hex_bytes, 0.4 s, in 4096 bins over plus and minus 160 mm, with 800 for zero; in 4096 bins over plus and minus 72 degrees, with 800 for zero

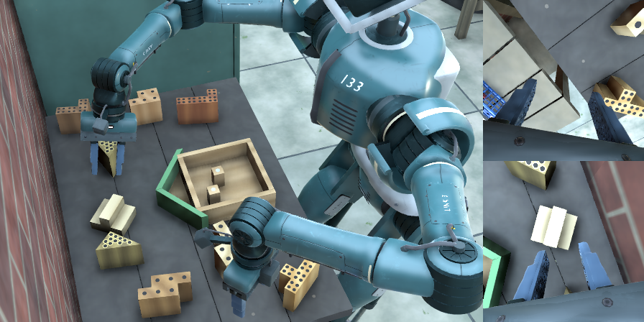R -282 1017 934, -12 93 -35, -97 -19 -16, 39. L 20 1000 617, -1 100 1, 51 0 86, 67. Base. Camera 1147, 0 73 68, 100 0 0

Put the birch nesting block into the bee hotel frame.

82177780A7B1918A7CA5380080080080080080064B800800800
